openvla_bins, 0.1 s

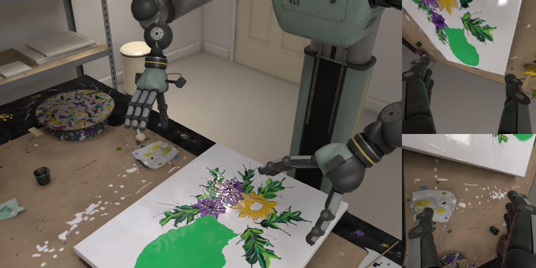R -136 -30 1075, -10 99 10, -41 5 -91, 126, tips 0 -75 145, 23 74 147, 0 74 147, -23 74 147. L 170 127 748, -70 61 38, 44 78 -45, 126, tips 0 76 145, 23 -74 147, 0 -74 147, -23 -74 147. Camera 1464, 0 -83 -56

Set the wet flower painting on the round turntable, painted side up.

131 137 125 135 140 124 255 128 128 128 128 128 128 128 128 128 128 128 128 131 134 125 144 112 126 255 128 128 128 128 128 128 128 128 128 128 128 128
